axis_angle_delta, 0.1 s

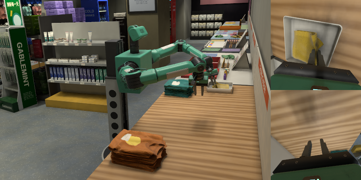R 595 -379 184, 1 35 -94, -100 1 -1, 30. L 651 312 48, 32 -1 -95, -95 3 -32, 8. Base. Camera 765 -2019 727, -32 90 -30, 95 32 -5

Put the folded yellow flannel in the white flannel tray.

right position: 0.0 0.0 0.0
left position: -0.6 0.0 -1.0; rotation: 0.65 -0.62 -0.43 0.1; gripper: 0.4
base: 0.0 0.0 0.0
